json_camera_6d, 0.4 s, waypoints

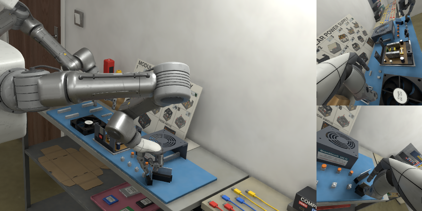R -26 233 1571, 3 90 43, 96 -14 23, 7, tips 16 34 134, 17 68 136, 7 47 80, -11 43 71. L -245 -1 1952, -9 91 40, -99 -14 10, 46, tips 12 -8 134, 16 -93 135, 7 -47 80, -11 -44 71. Base. Camera 922, 9 -91 -41
{"right": {"position": [-0.026, 0.233, 1.571], "rotation": [-0.264, -0.409, 0.874, 0.964, -0.139, 0.226], "gripper": 0.007, "thumb": [0.016, 0.034, 0.134], "index": [0.017, 0.068, 0.136], "middle": [0.007, 0.047, 0.080], "ring": [-0.011, 0.043, 0.071]}, "left": {"position": [-0.245, -0.001, 1.952], "rotation": [-0.148, 0.387, -0.910, -0.985, -0.140, 0.100], "gripper": 0.046, "thumb": [0.012, -0.008, 0.134], "index": [0.016, -0.093, 0.135], "middle": [0.007, -0.047, 0.080], "ring": [-0.011, -0.044, 0.071]}, "base": [0.000, 0.000, 0.000]}

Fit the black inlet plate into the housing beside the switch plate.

{"right": {"position": [-0.026, 0.241, 1.575], "rotation": [-0.266, -0.410, 0.872, 0.963, -0.140, 0.228], "gripper": 0.007, "thumb": [0.016, 0.034, 0.134], "index": [0.017, 0.068, 0.135], "middle": [0.007, 0.047, 0.080], "ring": [-0.011, 0.043, 0.070]}, "left": {"position": [-0.244, 0.000, 1.952], "rotation": [-0.148, 0.387, -0.910, -0.985, -0.140, 0.100], "gripper": 0.046, "thumb": [0.011, -0.008, 0.134], "index": [0.017, -0.093, 0.135], "middle": [0.007, -0.047, 0.080], "ring": [-0.011, -0.044, 0.071]}, "base": [0.000, 0.000, 0.000]}
